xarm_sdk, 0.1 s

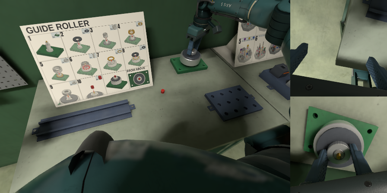R 594 -416 92, 0 0 -100, -43 90 0, 41. L 299 353 146, 0 0 -100, 0 -100 0, 110. Base. Head -17 52. Camera 100 -22 467, 59 -18 -78, -29 -96 0
right.set_servo_cartesian([593.7, -416.1, 91.8, -180.0, 0.1, -154.7])
right.set_gripper_position(317)
left.set_servo_cartesian([298.6, 352.9, 145.7, 179.9, 0.0, 0.0])
left.set_gripper_position(850)
base.move(0.0, 0.0, 0.0)
head.move(-17.1, 51.6)

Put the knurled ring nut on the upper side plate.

right.set_servo_cartesian([595.9, -415.8, 89.8, -180.1, 0.2, -154.7])
right.set_gripper_position(241)
left.set_servo_cartesian([299.4, 352.6, 145.5, 179.9, 0.0, 0.0])
base.move(-0.1, 0.1, 0.0)
